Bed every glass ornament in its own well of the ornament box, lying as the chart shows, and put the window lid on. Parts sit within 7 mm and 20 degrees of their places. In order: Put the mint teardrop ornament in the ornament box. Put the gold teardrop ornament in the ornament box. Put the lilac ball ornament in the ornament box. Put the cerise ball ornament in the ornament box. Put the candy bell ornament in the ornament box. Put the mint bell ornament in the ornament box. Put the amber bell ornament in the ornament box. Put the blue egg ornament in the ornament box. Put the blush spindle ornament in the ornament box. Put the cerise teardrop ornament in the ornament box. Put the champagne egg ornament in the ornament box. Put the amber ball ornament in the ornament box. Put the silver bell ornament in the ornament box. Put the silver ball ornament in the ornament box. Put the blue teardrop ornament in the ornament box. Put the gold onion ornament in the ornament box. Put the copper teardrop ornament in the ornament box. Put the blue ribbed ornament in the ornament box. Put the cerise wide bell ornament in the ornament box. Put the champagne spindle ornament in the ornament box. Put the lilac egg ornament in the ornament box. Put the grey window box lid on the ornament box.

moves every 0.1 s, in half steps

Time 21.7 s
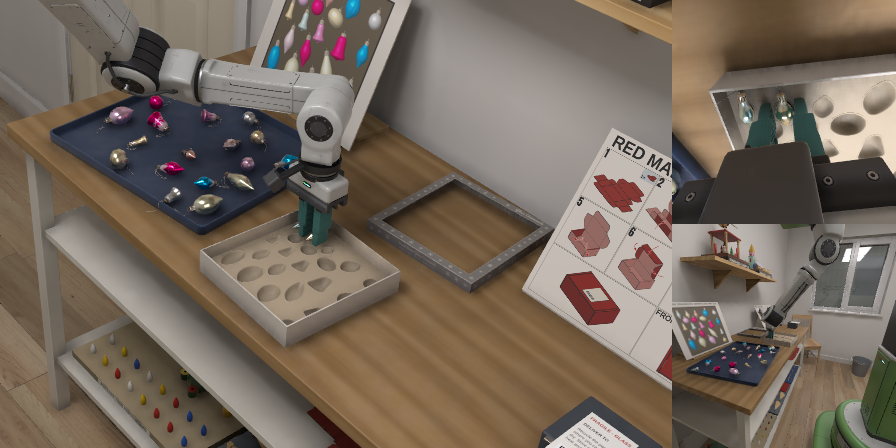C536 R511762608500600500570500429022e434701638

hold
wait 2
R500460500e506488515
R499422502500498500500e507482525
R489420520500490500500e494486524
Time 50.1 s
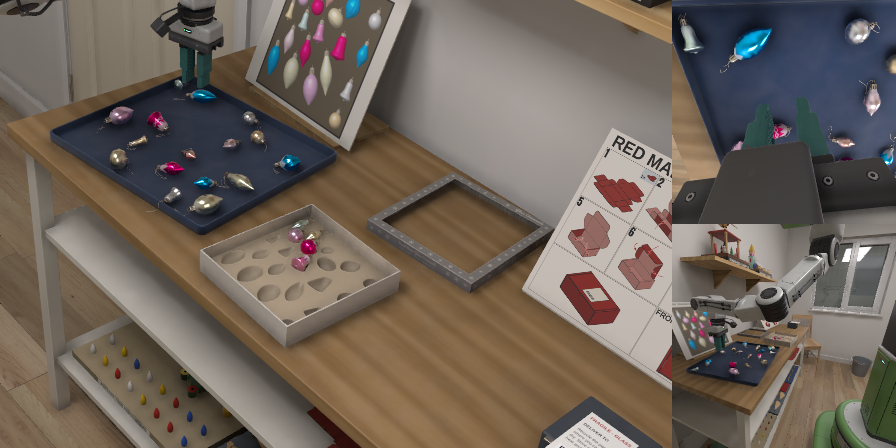C536 R450746709500600500585500447026e380682664

R446504612500498500500e510466528
R449510608502496499500e518468528
R460526588
R471540562
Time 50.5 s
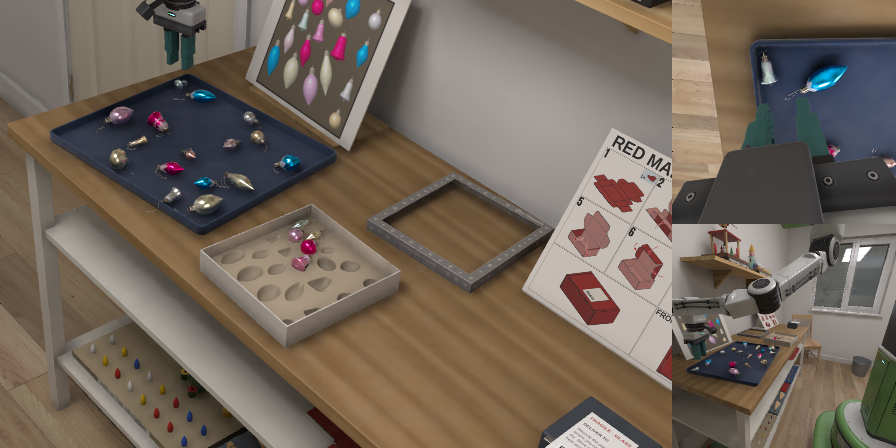C536 R441750729501600499586499449026e383676670

R486540531
R494532510
R500518500
hold
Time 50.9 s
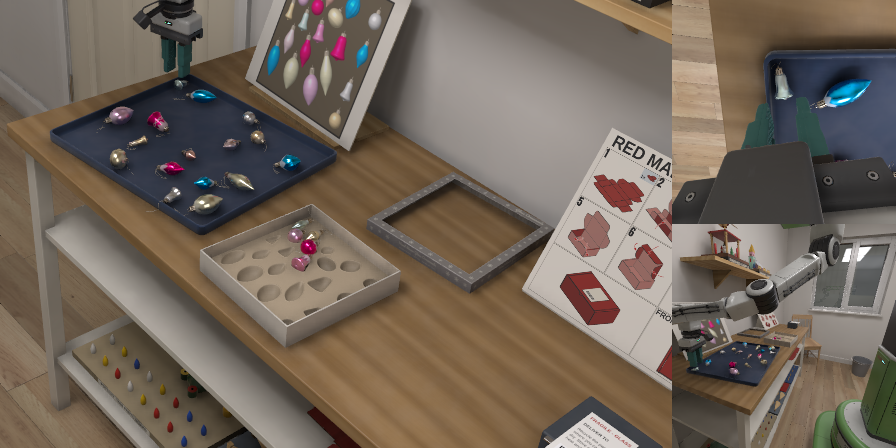C536 R439756732500600500586500449026e387676670

R502500499
hold
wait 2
R501500498500490500500
R501500498500478500500
